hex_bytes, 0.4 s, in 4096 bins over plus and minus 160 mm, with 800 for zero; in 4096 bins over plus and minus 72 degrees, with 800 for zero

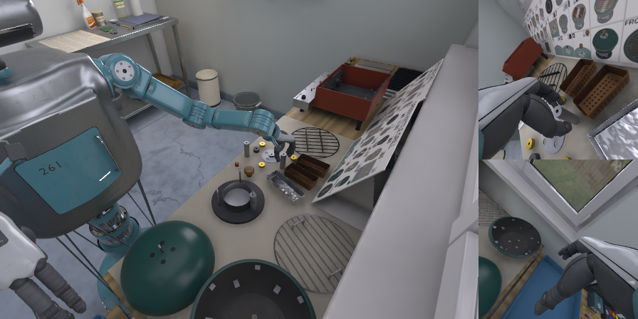R -283 351 131, 0 100 0, 78 0 -62, 96, tips 15 -12 123, 21 106 124, 4 106 125. L 140 640 690, -1 100 0, -80 0 -59, 37, tips 15 -21 124, 23 -73 126, 7 -73 125. Base. Camera 1492, -4 68 73, 100 5 0

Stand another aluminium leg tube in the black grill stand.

8008008008008008000008008008008008008008008008008007FD8B48008008009C5800800800800800800800800800800800800
